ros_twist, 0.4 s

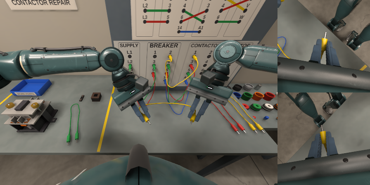R 331 -189 171, -41 29 -86, 56 83 1, 12. L 330 -19 170, -30 -43 -85, -52 82 -23, 12. Base. Head 0 44. Camera 111 0 493, 72 0 -69, 0 -100 0

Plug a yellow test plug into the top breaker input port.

right_twist: {linear: {x: 0.037, y: 0.025, z: 0.069}, angular: {x: -0.01, y: 0.01, z: -1.37}}
right_gripper: {position: 0.000}
left_twist: {linear: {x: 0.040, y: 0.034, z: 0.065}, angular: {x: 0.22, y: 0.26, z: 1.38}}
left_gripper: {position: 0.000}
cmd_vel: {linear: {x: 0.000, y: 0.000}, angular: {z: 0.000}}
head: {pan: 0.00, tilt: 0.00}
